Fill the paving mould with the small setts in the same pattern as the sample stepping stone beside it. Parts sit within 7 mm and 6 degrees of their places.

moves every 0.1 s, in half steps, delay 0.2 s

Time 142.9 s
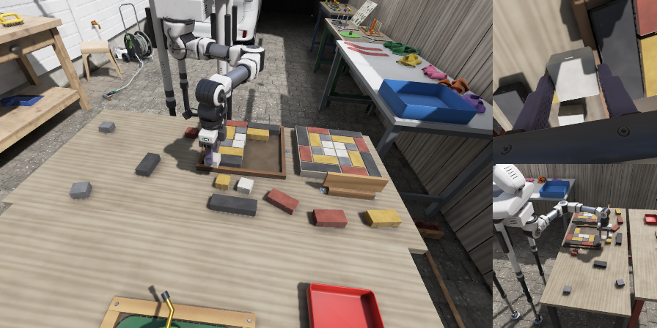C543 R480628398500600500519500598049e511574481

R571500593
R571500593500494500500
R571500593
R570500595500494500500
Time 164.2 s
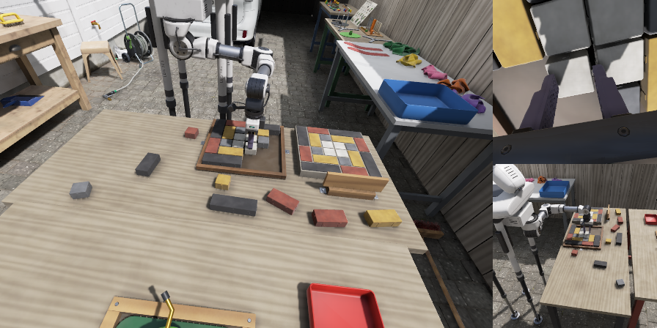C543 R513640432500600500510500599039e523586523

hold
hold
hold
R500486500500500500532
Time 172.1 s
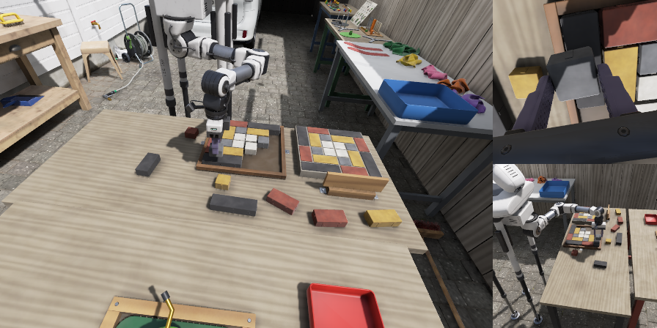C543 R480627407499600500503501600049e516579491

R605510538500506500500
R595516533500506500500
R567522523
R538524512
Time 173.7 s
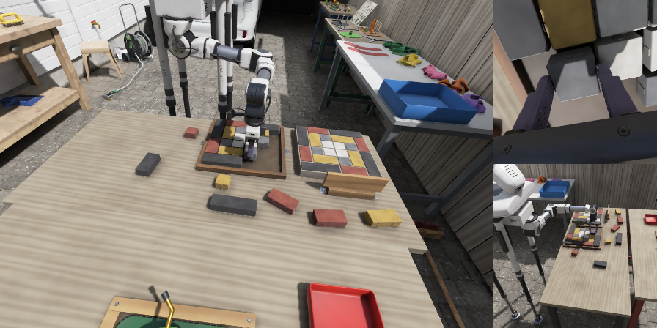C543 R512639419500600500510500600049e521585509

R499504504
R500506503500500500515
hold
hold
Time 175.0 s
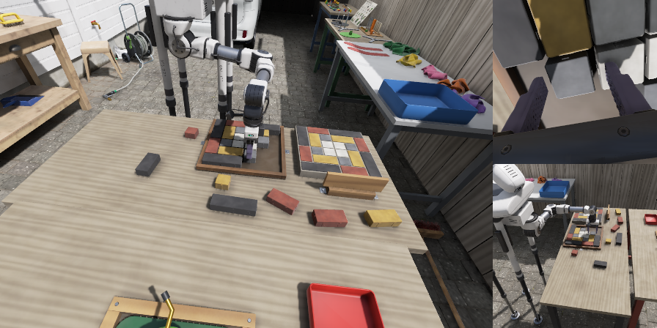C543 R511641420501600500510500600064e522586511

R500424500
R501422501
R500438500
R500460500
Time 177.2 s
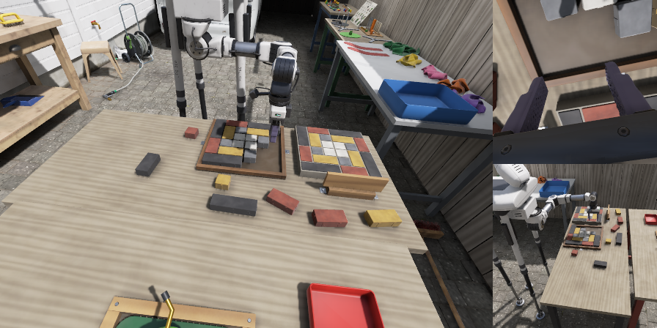C543 R532619418501600500510500600064e541575508

B499541500
B499543499
B499544499
B499546500
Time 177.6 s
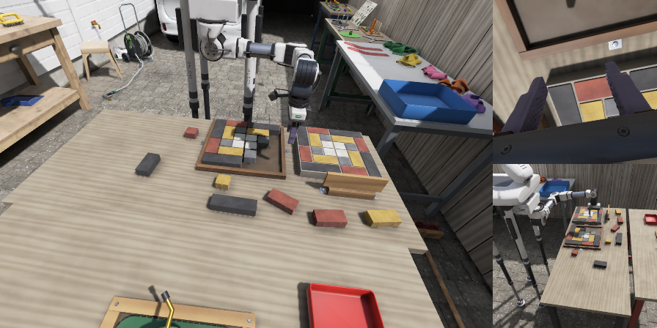C543 R549619417501600500510500600064e557575507

B499547500
B499548500
B499548500
B499549500
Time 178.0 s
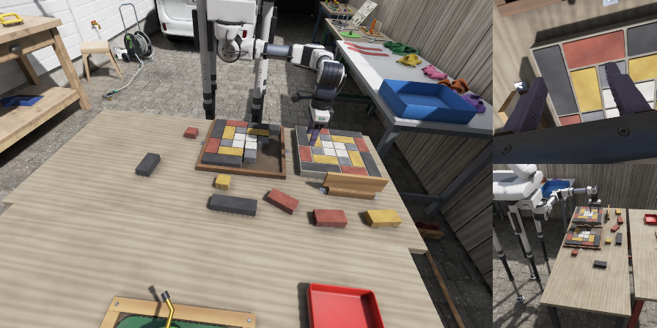C543 R567619416501600500510500600064e576575506

B499549500
B499548500
B499547500
B499546500
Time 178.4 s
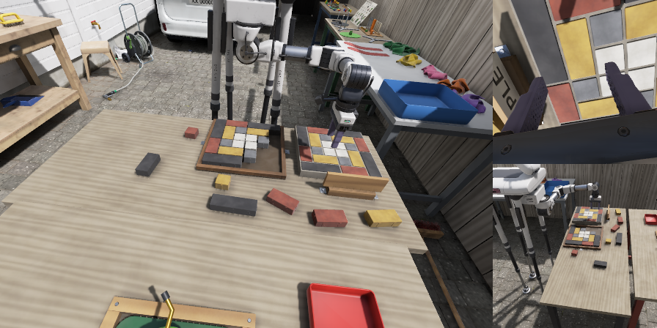C543 R587619414501600500510500600064e595575504

B499546500
B499545500
B499543500
B499540500
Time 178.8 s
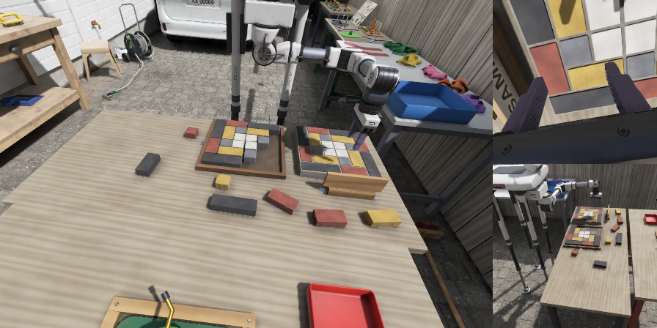C543 R606619413501600500510500600064e614575503

B499538500
B500537499
B500534499
B499531500
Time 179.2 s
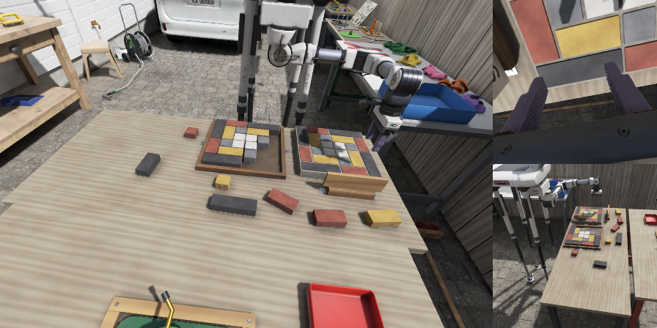C543 R622619412501600500510500600064e631575501

B499528500
B499526500
B500523500
B500519500
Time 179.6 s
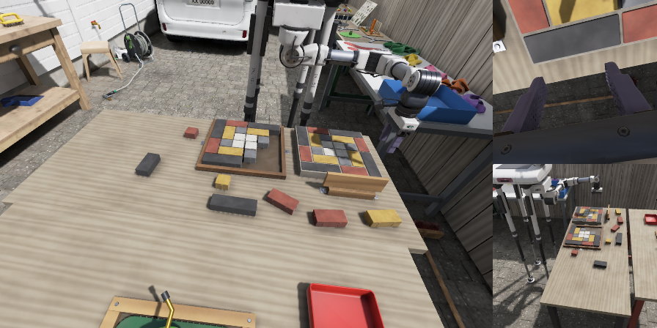C543 R634619410501600500510500599064e644575500

B500516500
B499512500
B500509500
B500505500
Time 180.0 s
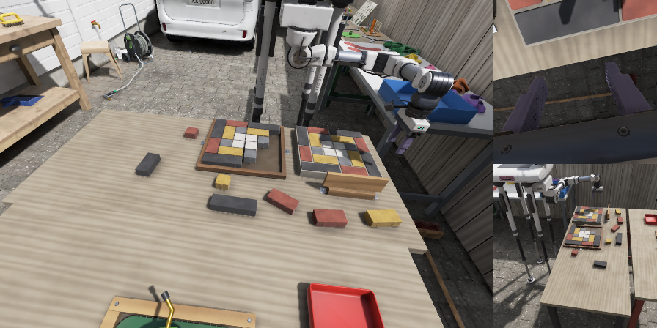C543 R641619410501600500510500599064e652575499

hold
hold
hold
hold
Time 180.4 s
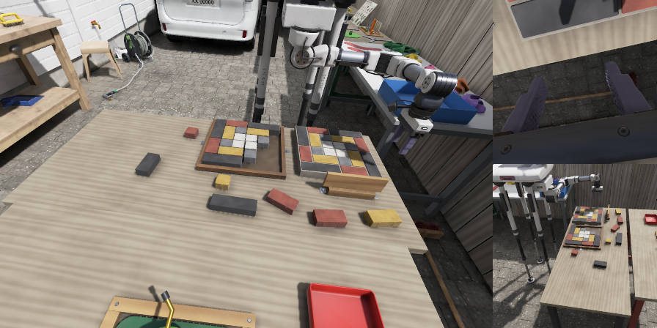C543 R644619410501600500510500599064e655575499

hold
R488500489
R473502476
R450502457500498500500
R434504442500496500500
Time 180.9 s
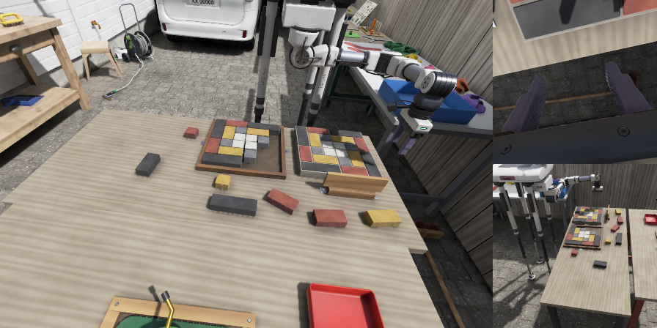C543 R642619408501600500510500599064e654575499

R421504429500496500500
R415506427500496500500
R414504425
R414504425500496500500
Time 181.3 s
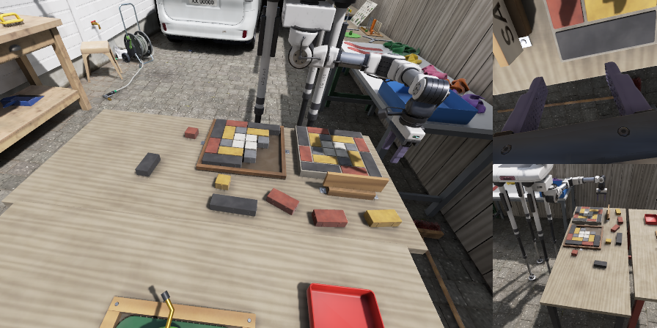C543 R628620396501600500508500600064e651574486

R415504424
R414504425500496500500
R414504425
R414506425500496500500
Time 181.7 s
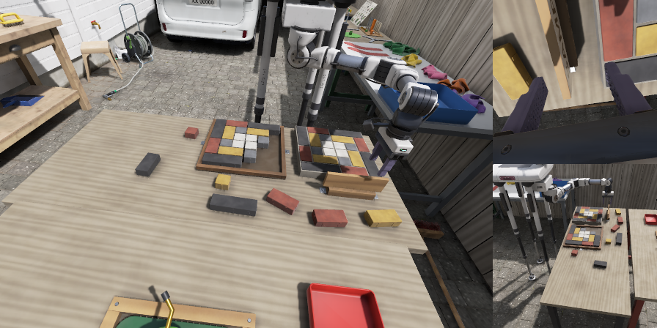C543 R611621381501600500505500600064e642573469

R415506424499496501500
R415508424499496501500
R415514427
R418524429500496500500
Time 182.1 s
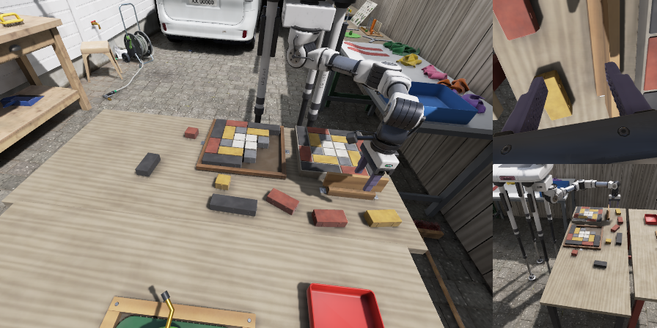C543 R593621366500600500503500600064e628572452

R431542439
R447556452
R468556472
R487542488
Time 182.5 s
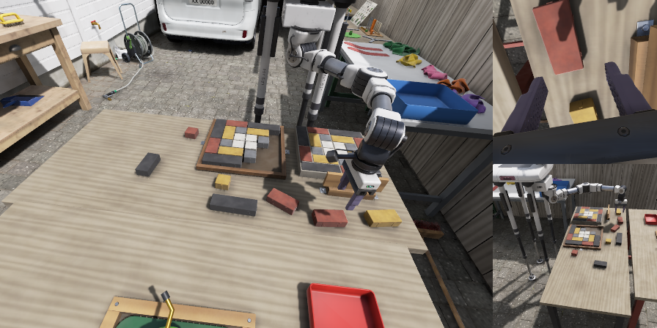C543 R578626354500600501500499600064e610574439

R497522497
hold
R500500500
hold
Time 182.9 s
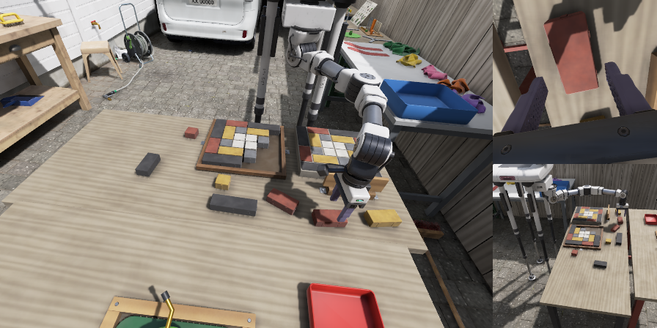C543 R574635350500600501500499600064e604578436

R500502500500498500500
R496510501
R492520503
R490534502499500499500
R492540500
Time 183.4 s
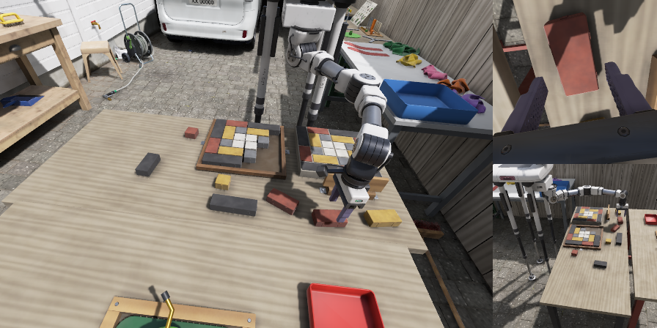C543 R574636350500600500500500600064e604578436

R497536500
R500524500
R500514500
hold
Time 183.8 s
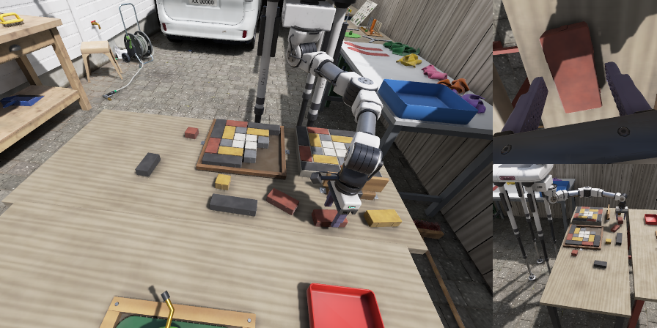C543 R572642350501600500500500600064e604582436

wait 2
R500498500500500500460
R500498500500500500460
R500500500500500500460
hold
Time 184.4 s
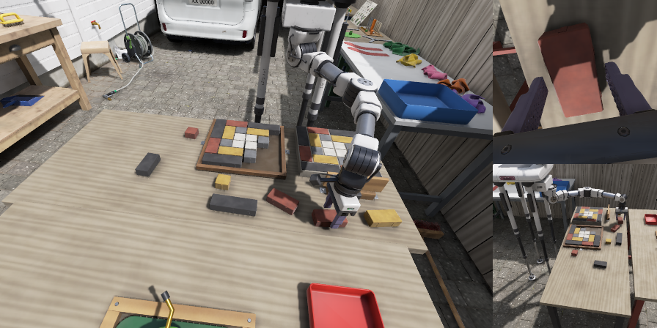C543 R572644350500600500500500600064e603583436

R500500500500500500460
R500500500500500500490
R500498500500500500490
R500486500500500500490
R501468501
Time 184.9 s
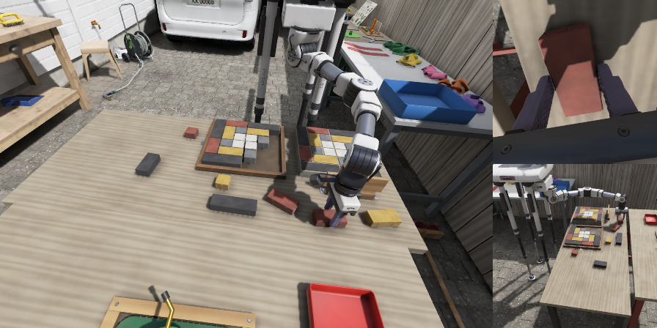C543 R572644350500600500500500600049e603582436

R500436503500498500500
R497412509500494500500e510464504
R489400528500488500500
R483404550500480500500
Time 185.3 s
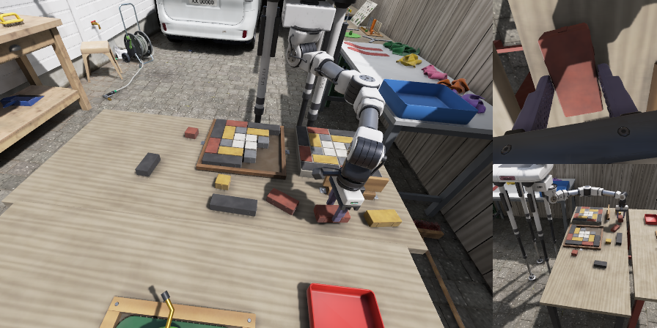C543 R572638351500600500499500600049e604580436

R476422571500470500500
R472446584501462501500
R468472591501460501500
R468488594501460501500
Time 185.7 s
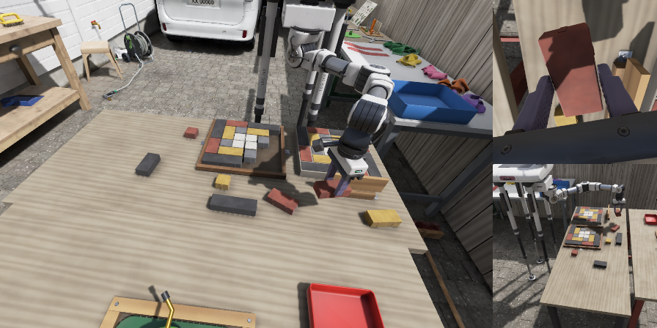C543 R569620360501600499486501599049e612572440

R467496595503460500500
R468498594503458500500e537508530
R466498593501458501500e533510526
R468500594501460501500
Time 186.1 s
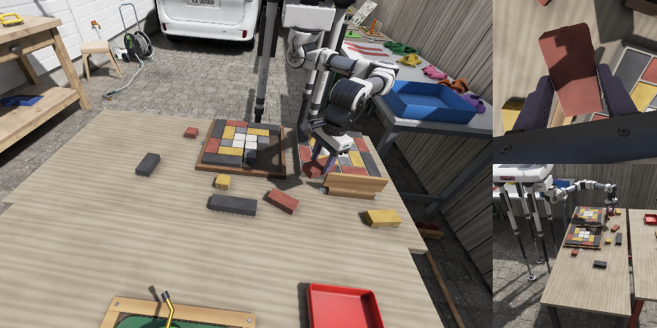C543 R562616381500600500456500590049e622570447

R467498595501460501500
R467502595501460501500
R466498593500458500500
R466498593501458499500
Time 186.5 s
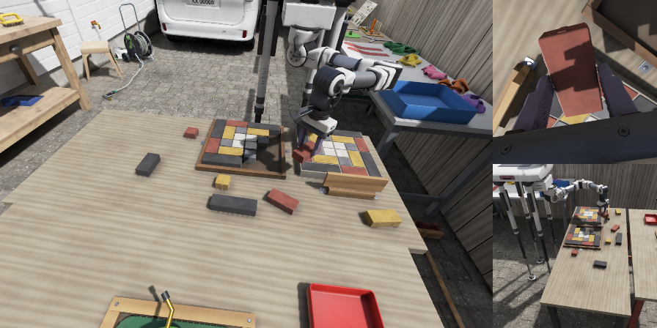C543 R556617400500600499432500573049e628571453

R466498593503460500500
R466500593501460501500
R468500591501460501500
R468504594501460501500
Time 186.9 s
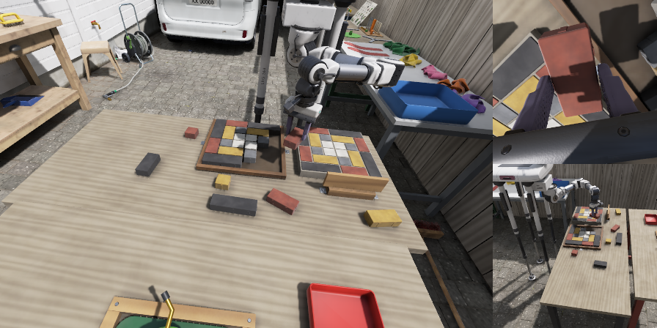C543 R550617418500600500414500552049e631570456

R466512593501460501500e500498500
R468526591500460500500e493504493
R473548577501466499500
R479562560503474500500
